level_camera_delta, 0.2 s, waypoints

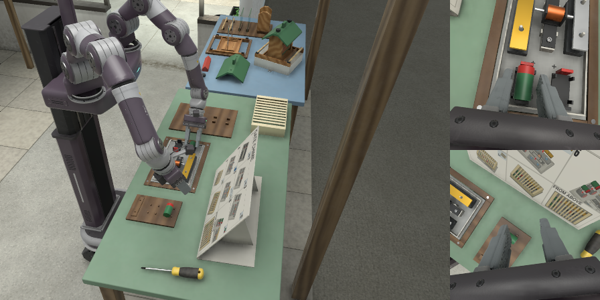R -100 869 803, 35 91 24, 57 0 -82, 44. L -97 1036 1203, -11 79 -61, -98 0 18, 38. Base. Camera 1074, 3 66 75, 100 -5 0

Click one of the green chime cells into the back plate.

R500500500500501500501 L500492500501500500500 B500500500
